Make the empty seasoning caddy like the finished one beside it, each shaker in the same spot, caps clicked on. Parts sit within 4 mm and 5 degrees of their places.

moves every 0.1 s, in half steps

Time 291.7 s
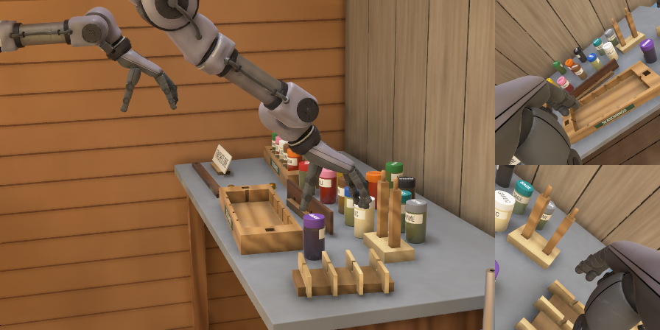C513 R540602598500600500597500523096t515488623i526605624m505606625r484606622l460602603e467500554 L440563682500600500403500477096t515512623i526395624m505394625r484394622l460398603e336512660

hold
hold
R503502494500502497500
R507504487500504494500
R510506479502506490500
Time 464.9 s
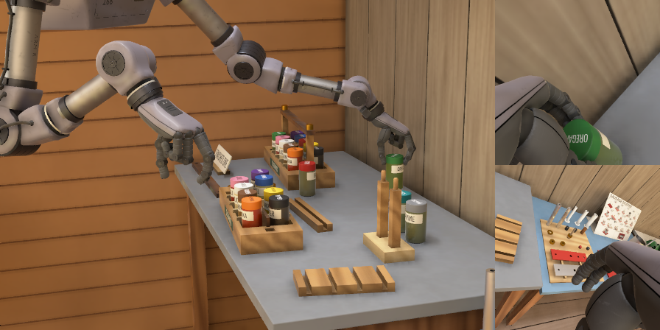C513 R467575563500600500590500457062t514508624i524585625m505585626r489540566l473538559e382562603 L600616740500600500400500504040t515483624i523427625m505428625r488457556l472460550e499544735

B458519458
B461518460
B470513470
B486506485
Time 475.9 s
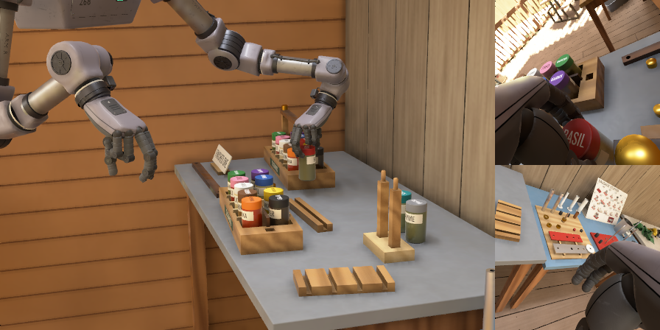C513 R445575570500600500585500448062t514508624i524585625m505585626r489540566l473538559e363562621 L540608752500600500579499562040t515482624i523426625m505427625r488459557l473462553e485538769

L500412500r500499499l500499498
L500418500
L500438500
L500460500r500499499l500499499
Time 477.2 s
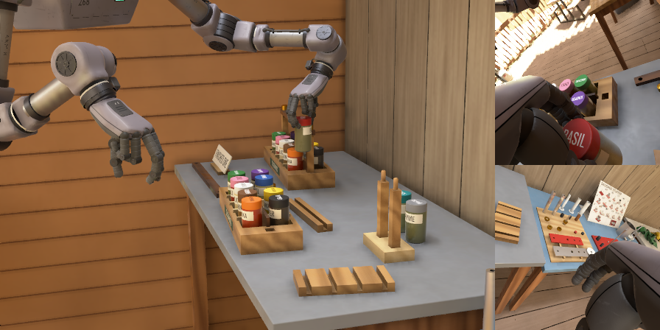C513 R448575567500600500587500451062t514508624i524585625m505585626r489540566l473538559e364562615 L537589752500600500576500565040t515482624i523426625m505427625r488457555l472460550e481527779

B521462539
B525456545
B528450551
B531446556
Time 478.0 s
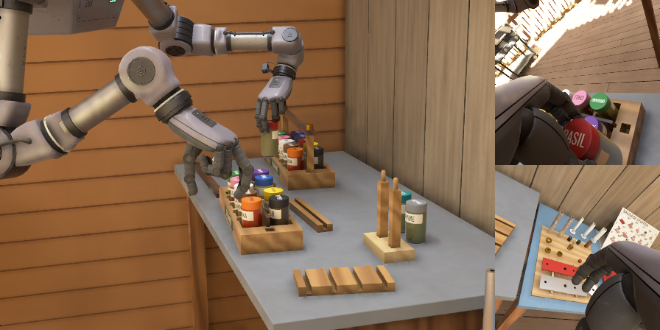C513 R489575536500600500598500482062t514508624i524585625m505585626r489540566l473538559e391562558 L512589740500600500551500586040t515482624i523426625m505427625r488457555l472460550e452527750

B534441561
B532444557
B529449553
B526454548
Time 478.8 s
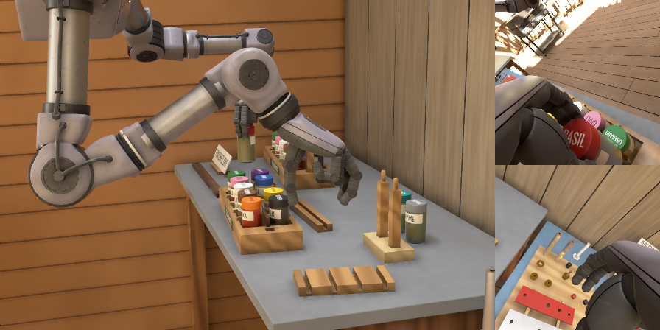C513 R527575521500600500600500508062t514508624i524585625m505585626r489540566l473538559e429562516 L497589724500600500527500596040t515482624i523426625m505427625r488457555l472460550e435527717

B504492509
Lt503476495
hold
hold
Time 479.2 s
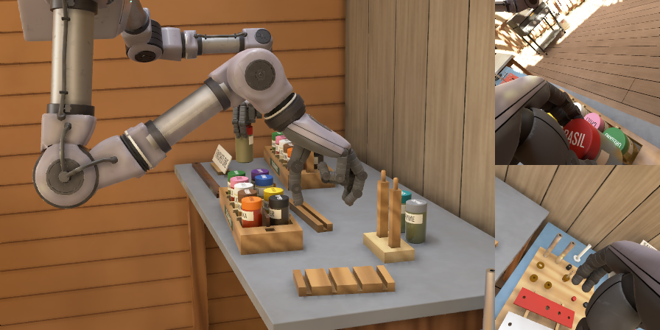C513 R528575521500600500600500509062t514508624i524585625m505585626r489540566l473538559e431562514 L496589724500600500526500597040t515482624i523426625m505427625r488457555l472460550e434527715

hold
hold
L510500479500478500500
L519502457500456500500
L519504451500444500500
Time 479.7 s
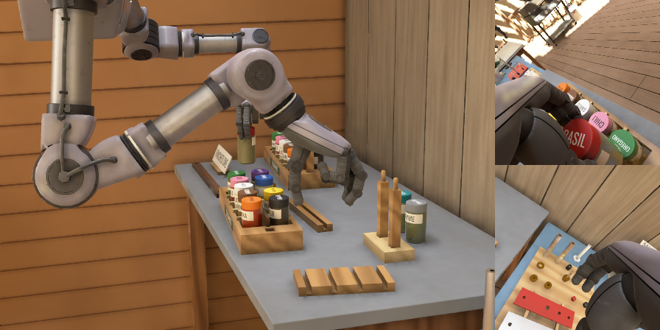C513 R528575521500600500600500509062t514508624i524585625m505585626r489540566l473538559e431562514 L497589721500600500516500599040t515482624i523427625m505427625r488457555l472460550e431525716

L519504454500440500500
L518502458499438499500
L518502461499436499500
L515502466499436499500
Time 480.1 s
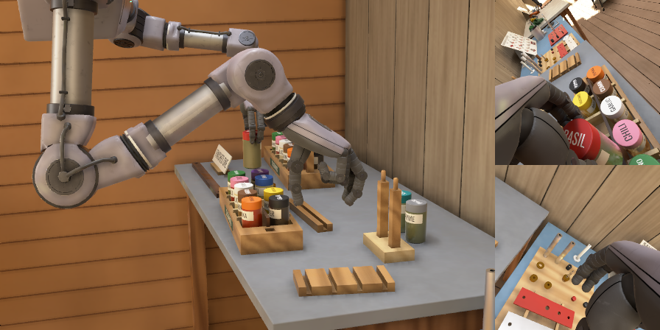C513 R528575521500600500600500509062t514508624i524585625m505585626r489540566l473538559e431562514 L502590711499600501468499595040t515482624i523427625m505427625r488457555l472460550e422517721

L515502469499436499500
L512502472499436499500
L512502472500436497500
L512502472500438497500
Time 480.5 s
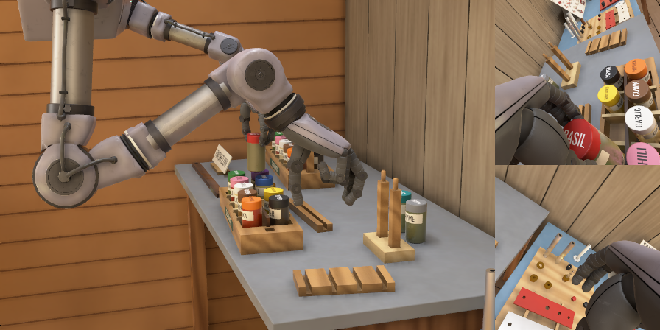C513 R528575521500600500600500509062t514508624i524585625m505585626r489540566l473538559e431562514 L504591705499600501429499570040t515482624i523427625m505427625r488457555l472460550e417505725

L512500472499438499500
L510500473499438499500
L510500476500438497500
L510502476500436497500
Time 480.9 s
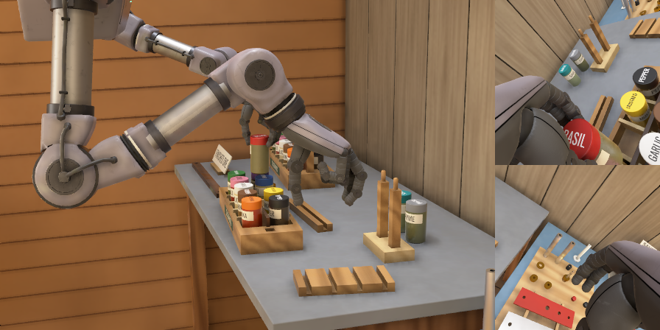C513 R528575521500600500600500509062t514508624i524585625m505585626r489540566l473538559e431562514 L506591701499600500407499538040t515482624i523427625m505427625r488457555l472460550e408515719

L510502476501434499500
L510500479501434499500
L509500480501436499500
L510502482501438499500
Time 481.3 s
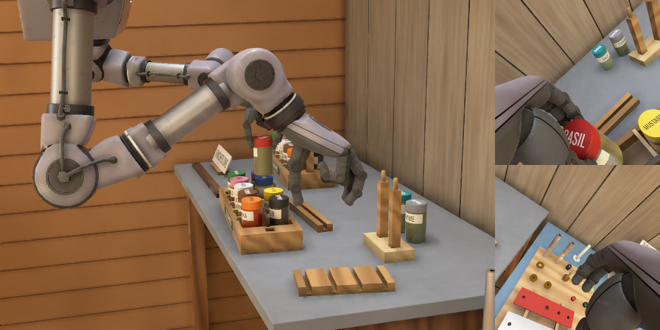C513 R528575521500600500600500509062t514508624i524585625m505585626r489540566l473538559e431562514 L508591696500600500401500487040t515482624i523427625m505427625r488457555l472460550e403539699

L510502479500436500500
L509500480500436500500
L507500482501436501500
L506502483501440501500
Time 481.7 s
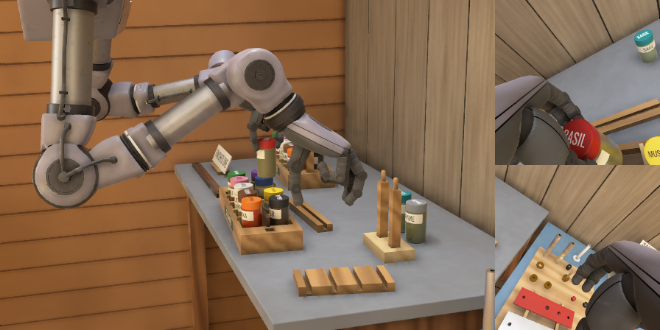C513 R528575521500600500600500509062t514508624i524585625m505585626r489540566l473538559e431562514 L510591692501600499417500444040t515482624i523427625m505427625r488457555l472460550e409558671

L507502485501444501500
L506502489501456501500
L504500490501472501500
L501500496501486501500
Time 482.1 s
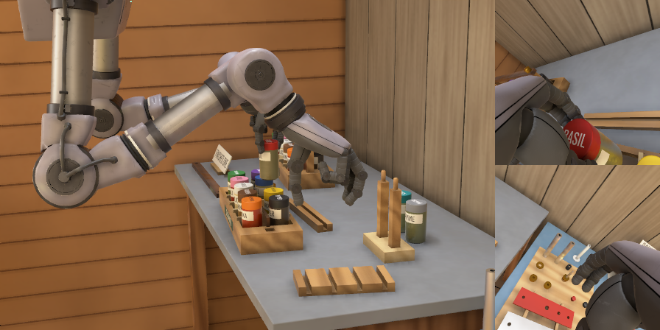C513 R528575521500600500600500509062t514508624i524585625m505585626r489540566l473538559e431562514 L511592689500600499439500421040t515482624i523427625m505427625r488457555l472460550e418563655

hold
hold
hold
L497518500501502499500
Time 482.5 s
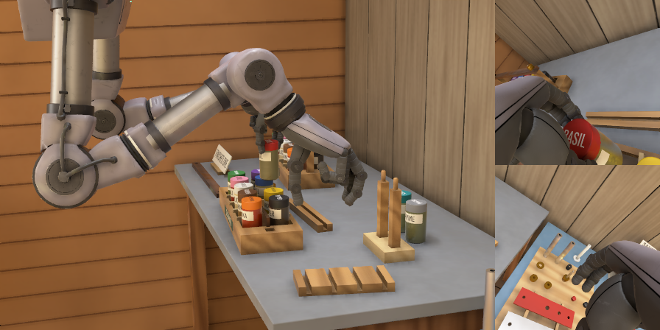C513 R528575521500600500600500509062t514508624i524585625m505585626r489540566l473538559e431562514 L512592689500600500440500420040t515482624i523427625m505427625r488457555l472460550e419564653

L496538501503504500500
L496556501
L500560500
L500566500
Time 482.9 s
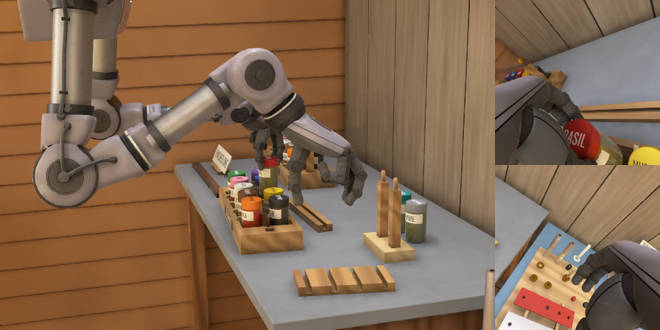C513 R528575521500600500600500509062t514508624i524585625m505585626r489540566l473538559e431562514 L511602689500600501439501421040t515482624i523427625m505427625r488457555l472460550e417563652

L500564500
L500558500
L500548500
L500538500
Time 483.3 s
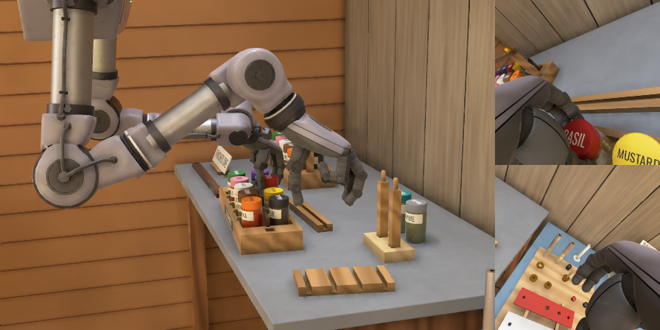C513 R528575521500600500600500509062t514508624i524585625m505585626r489540566l473538559e431562514 L511616689500600501439501421040t515482624i523427625m505427625r488457555l472460550e416564651

L500526500
L500516500
L500508500
hold
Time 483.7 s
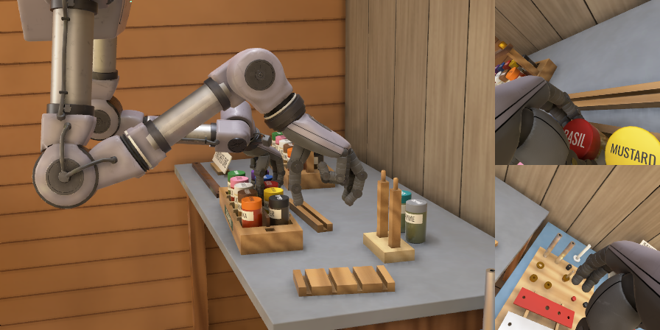C513 R528575521500600500600500509062t514508624i524585625m505585626r489540566l473538559e431562514 L511619689500600501439501421040t515482624i523427625m505427625r488457555l472460550e417564650

hold
L500500500
hold
Lt501482496i499509498m500510497
Lt500494499i500503499m500503499
Lt500501500i500499500m500499500
hold
Li500499500m500499500
Lt500501500i500499500m500499500
Lt500503500i500497500m500497500
Lt500506500i501494500m500493500r500501503l500501503
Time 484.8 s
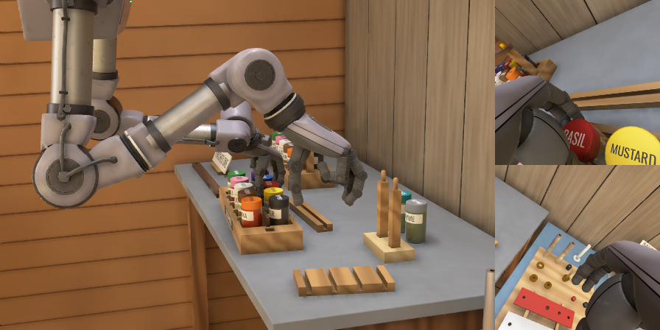C513 R528575521500600500600500509062t514508624i524585625m505585626r489540566l473538559e431562514 L511619689500600501439501421048t515486624i523423625m505423626r488457556l472460551e417564650

Lt500507500i501491500m500490500r500502506l501502505
Lr500503506l501502506
Lt500502500r500501506l500501505
Lr500500505l500500504
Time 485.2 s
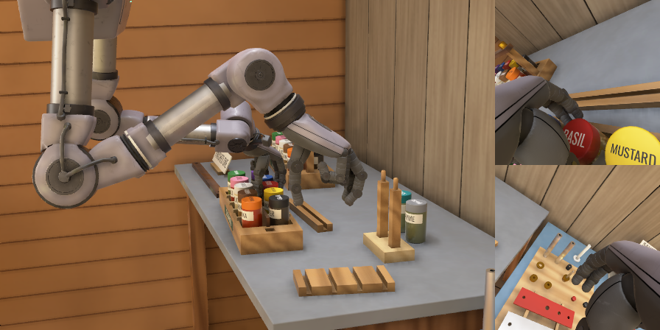C513 R528575521500600500600500509062t514508624i524585625m505585626r489540566l473538559e431562514 L511619689500600501439501421062t515492624i524415625m505415626r489460563l473462558e417564650

L500496500
L500472500
L500450500
L500448500
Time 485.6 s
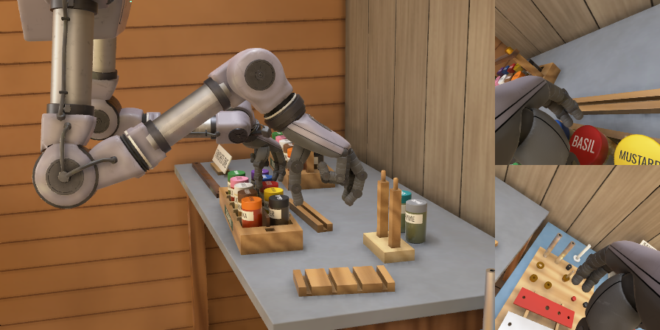C513 R528575521500600500600500509062t514508624i524585625m505585626r489540566l473538559e431562514 L511612689500600501439501421062t515492624i524415625m505415626r489460566l473462559e416563651

L500462500
L500480500
hold
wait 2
Li500499501m500501500
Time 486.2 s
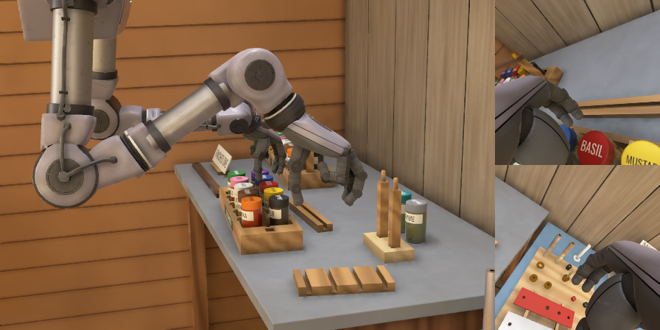C513 R528575521500600500600500509062t514508624i524585625m505585626r489540566l473538559e431562514 L511608689500600501439501421062t515492624i524415625m505415626r489460566l473462559e416563651

Lt500505500i501494501m500512496
Lt500512501i501488501m500530481
Lt500517499i501486500m500535463
Lt500514498i501488498m500525461
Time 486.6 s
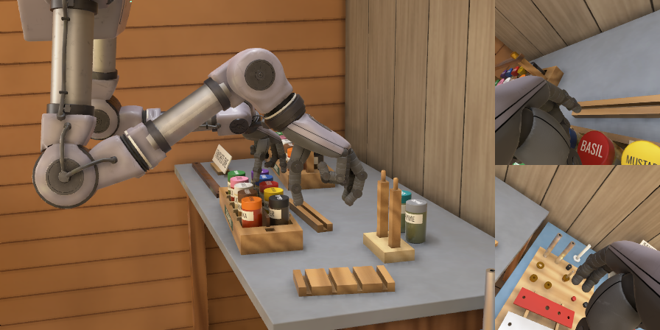C513 R528575521500600500600500509062t514508624i524585625m505585626r489540566l473538559e431562514 L511608689500600501439501421066t515507625i525400626m505450595r489460566l473462559e416563651

Lm500511474
hold
Lm500501494
Lm500500496
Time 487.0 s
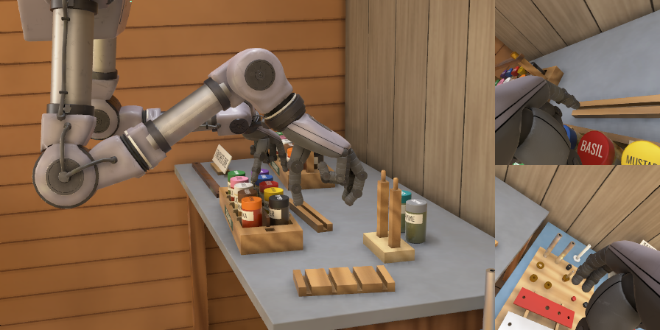C513 R528575521500600500600500509062t514508624i524585625m505585626r489540566l473538559e431562514 L511608689500600501439501421071t515512623i526395625m505456576r489460566l473462559e416563651

L511496492500512500500t500497501i499507501m500500497
L533488477499530499500t500494501i499511501
L552482461499546499500t500491501i499512501
L560480456499554499500t500490500i499510500
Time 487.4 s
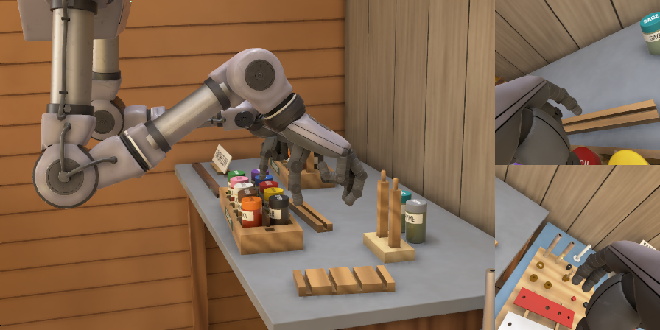C513 R528575521500600500600500509062t514508624i524585625m505585626r489540566l473538559e431562514 L519606684500600501422501438056t515504624i525408626m505456574r489460566l473462559e419564650

L565478455499560499500t500490500i499510500
L565476455500560497500t500490500i499510500
L563478456500558497500t500489500i499510500
L563478453499558499500t500489500i499510500
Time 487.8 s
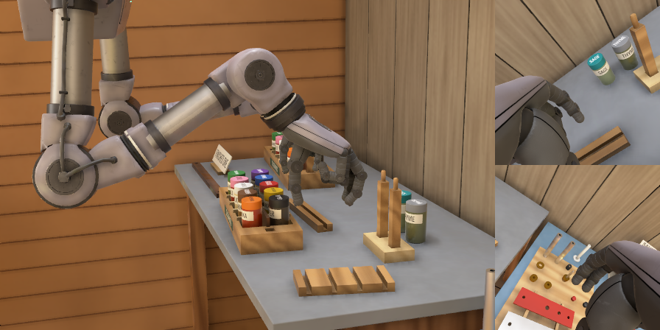C513 R528575521500600500600500509062t514508624i524585625m505585626r489540566l473538559e431562514 L530602675502600501404502471039t515492624i524420626m505456574r489460566l473462559e428565650

L566478453500558500500t500489500i499505500
L565478455500556500500t500490500i499505500
L563478453497558500500t501500500i499504499
L565476455497560500500t501493499i499513498m500500497r500500498l500500498
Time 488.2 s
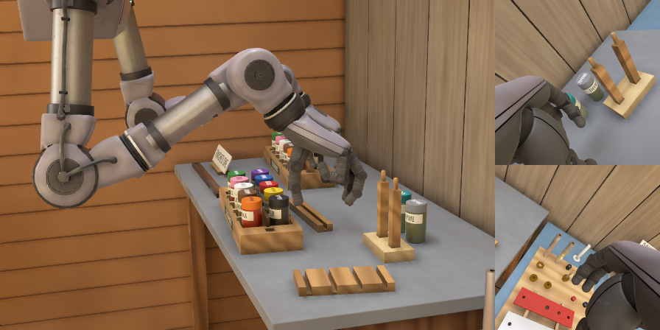C513 R528575521500600500600500509062t514508624i524585625m505585626r489540566l473538559e431562514 L546597664502600500402502518024t515482624i523429625m505456574r489460566l473462559e443564651

L565476455499560499500t499500500i500501500m500500499r500500501l500500501
L565478455499558499500t499500500i500498501m500500501r500500501l500500501
L563480453497558500500t499500500i501495501
L565482455497558500500t500498500
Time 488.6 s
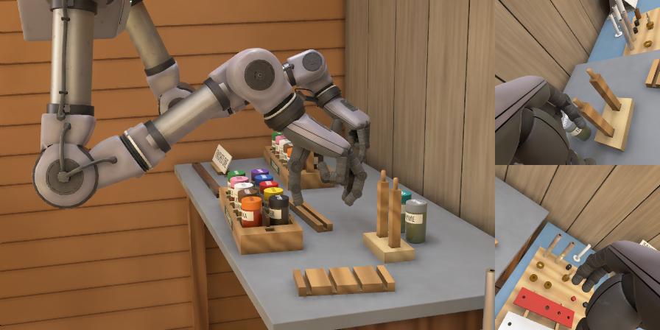C513 R528575521500600500600500509062t514508624i524585625m505585626r489540566l473538559e431562514 L559592654502600498418502558022t515480624i523429626m505456574r489460566l473462560e461559652

L565488455499558499500
L565496455499558499500
L557506459500550500500
L546516467500540500500
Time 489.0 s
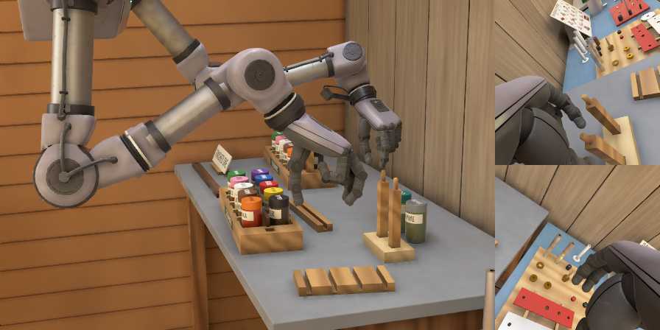C513 R528575521500600500600500509062t514508624i524585625m505585626r489540566l473538559e431562514 L572593645501600497446503584021t515478624i523429626m505456574r489460566l473462560e481548650

L527526479499526499500
L511526492500514497500
L503520497
hold
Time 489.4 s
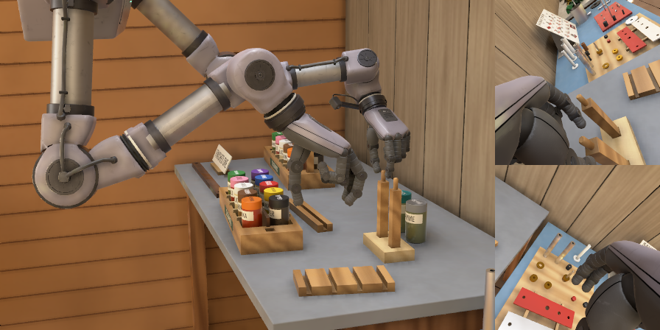C513 R528575521500600500600500509062t514508624i524585625m505585626r489540566l473538559e431562514 L574597643501600497455503589021t515478624i523429626m505456574r489460566l473462560e488542650

hold
L500500500
hold
L500510500t500497500i499504500
L500524500t500495500i499505500
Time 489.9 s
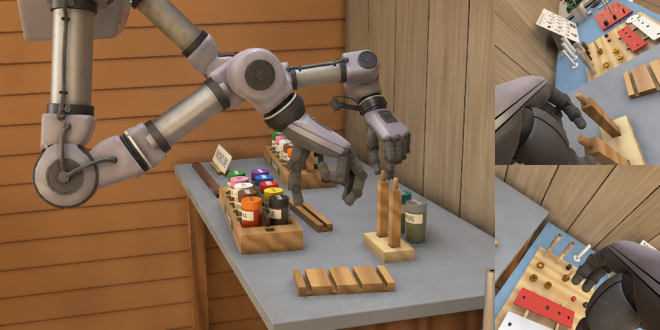C513 R528575521500600500600500509062t514508624i524585625m505585626r489540566l473538559e431562514 L575599643502600497455503589018t515477624i522431626m505456574r489460566l473462560e488542650

L500536500500498503500i499505500
L501540499t500496500i499506500
L501534499t500496500i499506500
L500524500t500496500i499506500
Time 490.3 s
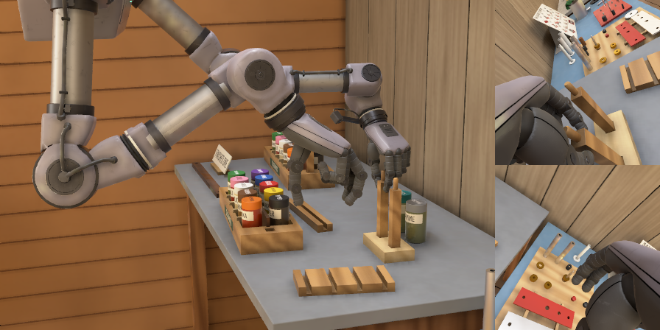C513 R528575521500600500600500509062t514508624i524585625m505585626r489540566l473538559e431562514 L575606643500600497454503589009t515471624i522438626m505456574r489460566l473462560e490540650

L500514500t500496500i499506500
Lt501498500i500504499
L500502500t501490497i499511495m500500498r500500498l500500498
Lt502481494i498518492m500500497r500500497
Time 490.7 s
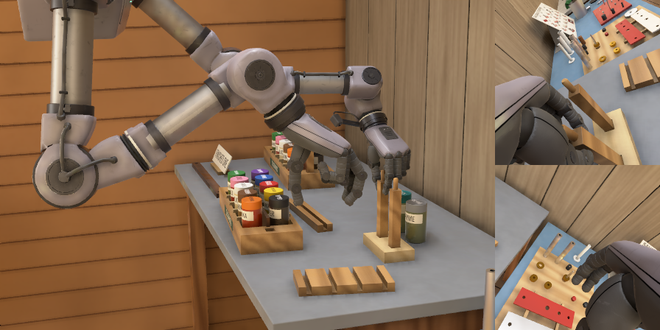C513 R528575521500600500600500509062t514508624i524585625m505585626r489540566l473538559e431562514 L575607643500600497454503589006t514470624i522441625m505456573r489460565l473462559e491540650

Lt502479492i498520491m500500497r500500497l500500497
Lt503479493m500500497r500500497
Lt504480493i498520491m500500497r500500497l500500498
Lt505480493m500500497r500500497l500500498
